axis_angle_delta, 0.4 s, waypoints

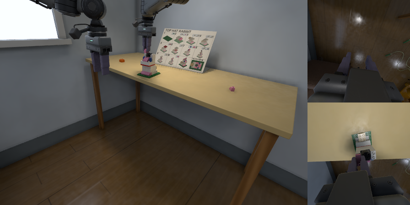R 471 -11 894, 0 0 -100, -40 -92 0, 14. L 75 83 859, -1 0 -100, -50 -86 0, 46. Base. Camera -464 -213 1026, 88 13 -46, 17 -98 5

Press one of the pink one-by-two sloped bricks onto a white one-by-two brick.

right position: -0.1 0.0 -0.9; rotation: -0.11 -0.80 -0.59 0.1; gripper: 0.0
left position: 0.0 0.0 0.0
base: 0.0 0.0 0.0
